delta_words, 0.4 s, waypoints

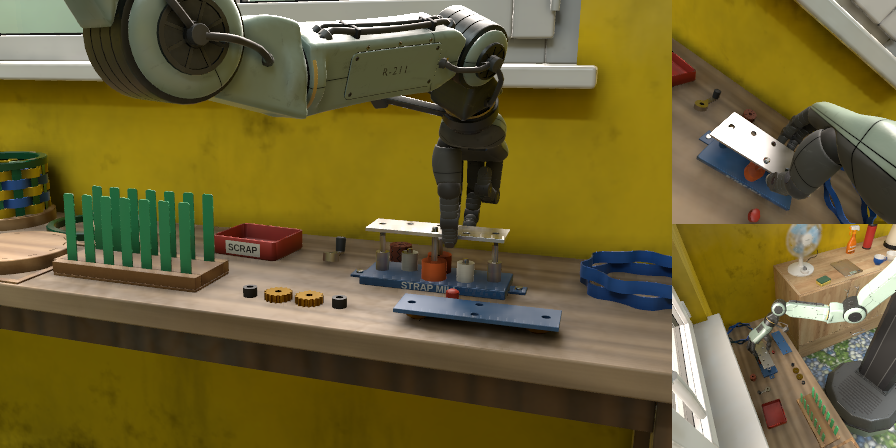R 155 224 934, -2 100 4, 35 -3 94, 49, tips 20 21 149, 31 90 150, 8 90 150, -13 52 68. Camera 304, 0 23 97, 100 0 0

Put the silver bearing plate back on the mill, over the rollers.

R down 2 tipaway 0 close 15t503538489i497479495m499481495r499500499
